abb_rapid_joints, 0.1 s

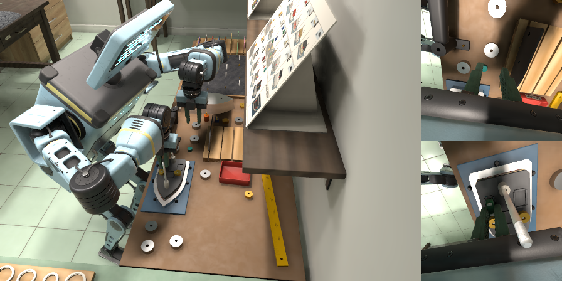R joints 135 30 -86 126 -79 92 -12, 385 -86 67, 0 0 -100, 95 31 0, 11. L joints 135 36 -78 123 106 -101 14, 403 126 115, 0 1 -100, 97 26 0, 31. Torso joints 255. Base. Camera 865 -768 862, -31 70 -65, 92 39 -1
T_ROB_R: MoveAbsJ [134.6,30.4,-86.0,125.9,-79.3,92.3,-11.8], vmax, fine, tool0;
T_ROB_R: g_MoveTo 10.8;
T_ROB_L: MoveAbsJ [134.7,36.2,-77.6,123.4,105.6,-100.9,14.4], vmax, fine, tool0;
T_ROB_L: g_MoveTo 31.3;
Set_torso [254.7];
Set_base [0.0,0.0,0.0];

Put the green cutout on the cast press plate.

T_ROB_R: MoveAbsJ [133.9,30.5,-86.5,126.2,-80.3,91.9,-11.6], vmax, fine, tool0;
T_ROB_R: g_MoveTo 0.3;
Set_base [0.0,0.1,0.0];
